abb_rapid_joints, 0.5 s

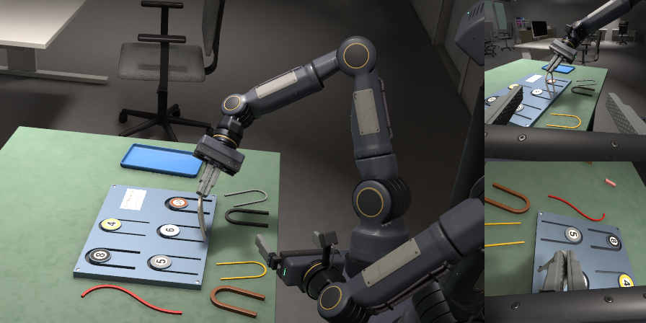R joints 48 15 29 103 35 54 45, 480 -244 138, 41 70 -58, 89 -18 42, 5. L joints 7 4 -5 131 74 73 37, 349 70 217, 21 -97 -7, -97 -20 -10, 110. Torso joints 387. Camera 659 1161 989, -16 -86 -48, -99 14 8
T_ROB_R: MoveAbsJ [47.6,14.8,28.6,103.4,35.4,53.9,45.2], vmax, fine, tool0;
T_ROB_R: g_MoveTo 4.6;
T_ROB_L: MoveAbsJ [7.0,4.3,-4.7,130.7,74.2,72.7,37.4], vmax, fine, tool0;
T_ROB_L: g_MoveTo 110.0;
Set_torso [386.8];

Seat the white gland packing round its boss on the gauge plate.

T_ROB_R: MoveAbsJ [38.4,30.2,23.9,85.1,25.2,58.3,59.3], vmax, fine, tool0;
T_ROB_R: g_MoveTo 0.0;
